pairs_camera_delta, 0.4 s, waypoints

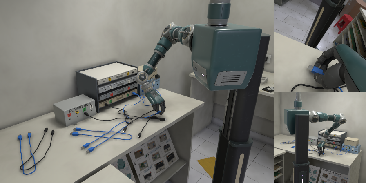R 133 116 1296, 16 86 48, 60 30 -74, 10, tips 15 34 124, 24 60 125, 6 59 124, -9 41 57, -21 41 52. Base. Camera 639, -1 -92 -38

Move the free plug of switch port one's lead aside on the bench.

position x=-6 y=+12 z=-55 rotation rx=+0.3 ry=+23.9 rz=+9.7 grip=-10 thumb thumb_x=+4 thumb_y=+25 thumb_z=-11 index index_x=-3 index_y=-14 index_z=-6 middle middle_x=-1 middle_y=-10 middle_z=-5 ring ring_x=-1 ring_y=+2 ring_z=-2 little little_x=+0 little_y=+1 little_z=-1 | base forward=+0 left=+0 turn_left=+0.0
